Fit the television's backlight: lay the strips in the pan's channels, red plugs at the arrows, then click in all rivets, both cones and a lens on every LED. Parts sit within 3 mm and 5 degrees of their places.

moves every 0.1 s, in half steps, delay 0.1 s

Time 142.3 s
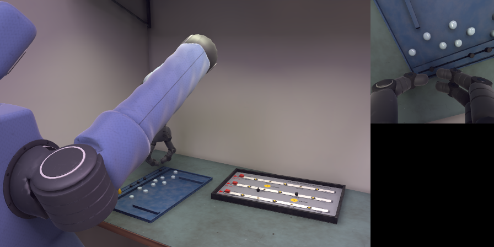C515 R468650637495600505417498445015t500480659i515518660m485518660e508524532

R496508501492482490500e458514526
R498516499497492495500e486530519
R501518498e501530513
hold
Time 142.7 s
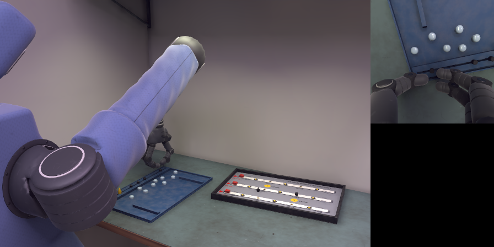C515 R468653637500600500423500436015t500480659i515518660m485518660e500525536

R496496499
hold
hold
hold
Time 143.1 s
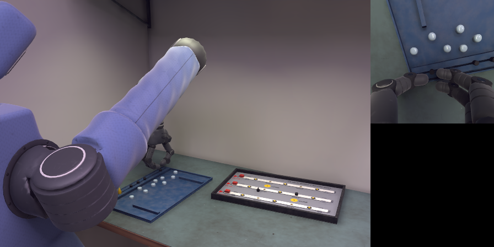C515 R467653637500600500423500436015t500480659i515518660m485518660e500526537

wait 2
R498504499
R498510501
R498514501
R498514499
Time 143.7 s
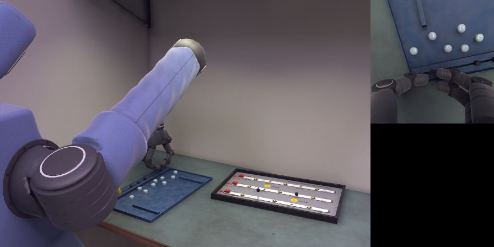C515 R468655637500600500423500436015t500480659i515518660m485518660e500527537

R499508498
hold
hold
hold
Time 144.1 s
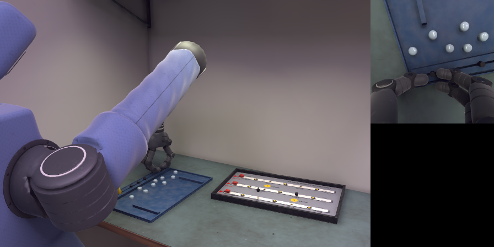C515 R468657637500600500423500436015t500480659i515518660m485518660e501529537

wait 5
Rt500505500i500495500m500496501
hold
Ri500495500m500495500
Rt500504500i500495500m500494500
Rt500504500i500495500m500494500
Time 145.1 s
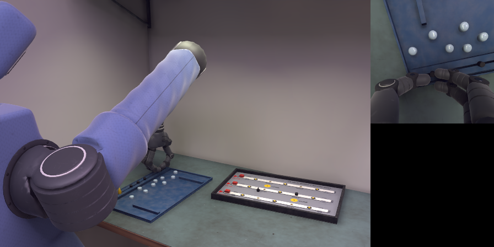C515 R468657637500600500423500436008t500484659i515514660m485515661e501529537

Rt500501500i500498500m500495500
Rt500500499m500500499
Rt500502498i500497498m500500499
Rt500503498m500500499
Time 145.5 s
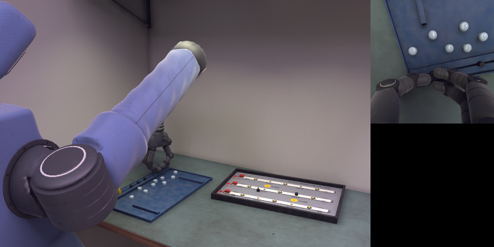C515 R468657637500600500423500436002t500486660i515512661m485509660e501529537

Rt500504498i500496498m500498499
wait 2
R498496499
R498492499
R498490499
R499490498
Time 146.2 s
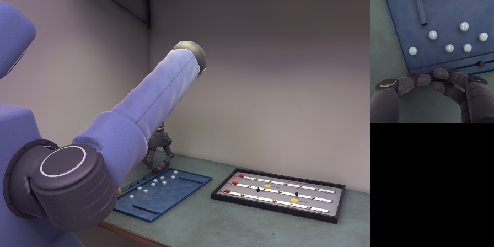C515 R468656637500600500423500436002t500486659i515512661m485508659e501528537

R497492497
hold
R498496499
hold
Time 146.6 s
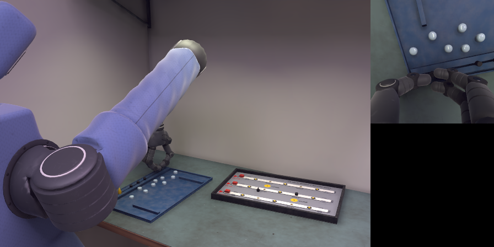C515 R468655637500600500423500436002t500486659i515512661m485508659e501528537

hold
hold
R498492499t500505497i500494497m500499499
R498486499m500498499
R501474498t500506496i500493496
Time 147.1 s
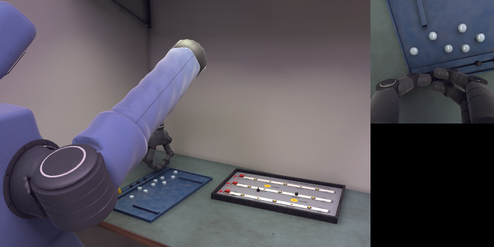C515 R468654637500600500423500436001t500486659i515512661m485508659e501527537

R510464494
R537458485t500506497m500499500
R565462474498502499500
R588472466498504499500
